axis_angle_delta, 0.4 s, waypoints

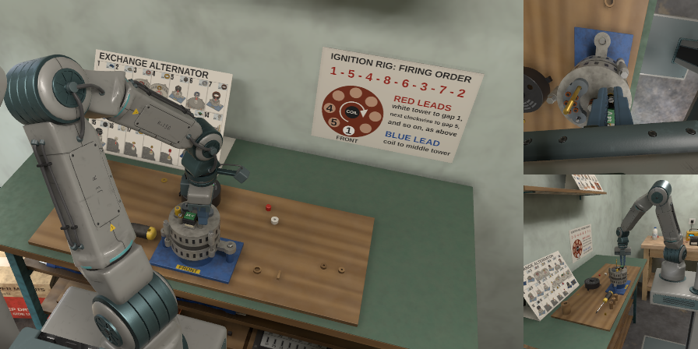R 390 -1 181, 0 0 -100, -98 -21 0, 8. Base. Camera -416 -314 1087, 73 17 -67, 26 -96 4

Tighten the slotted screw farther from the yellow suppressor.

position: -0.4 0.1 0.0; rotation: 0.00 0.00 -1.00 34.1; gripper: 0.0
base: 0.0 0.0 0.0
